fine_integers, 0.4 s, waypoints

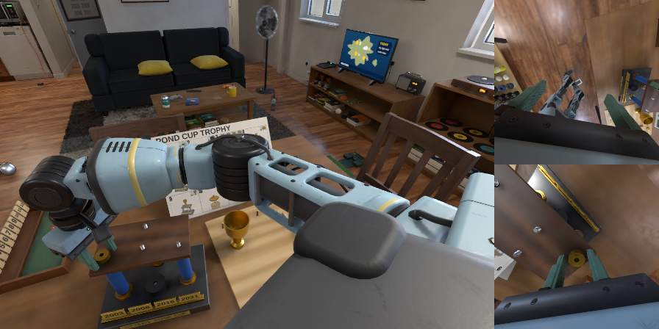R 558 -58 946, 0 -1 -100, -43 90 -1, 39. L 298 261 1200, 0 1 -100, 64 -77 -1, 110. Base. Head -46 37. Camera 123 -62 1415, 56 -57 -60, -72 -70 0
55812,-5789,94563,6851,-30656,85,3906,29758,26097,119968,-29441,-10682,-62,11000,0,0,0,-8001,6413

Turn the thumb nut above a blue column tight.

55760,-5770,94578,11275,-29306,87,1506,29756,26090,119971,-29441,-10682,-61,11000,-7,-9,1,-7996,6415
